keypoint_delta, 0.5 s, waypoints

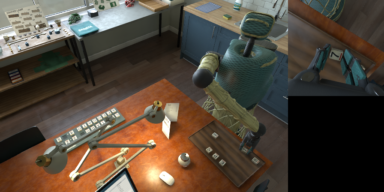R 669 1266 727, 0 100 0, 75 0 -67, 43. Base. Camera 1301, -2 71 71, 100 3 0

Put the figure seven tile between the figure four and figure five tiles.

R500500500517500486484500515 B500500500
